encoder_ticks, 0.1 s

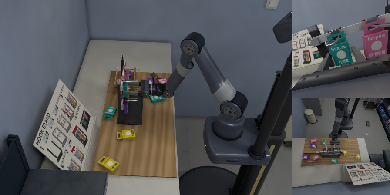R joints 28 49 107 149 71 11, 602 -172 213, 100 0 2, 0 -100 0, 66. Torso joints 554. Base. Camera 498 1147 1277, 0 -76 -65, -100 -2 3
2372,2607,3270,3749,2851,2179,66,554,0,0,2048

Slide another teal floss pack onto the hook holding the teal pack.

2374,2605,3275,3747,2854,2178,66,554,0,0,2048
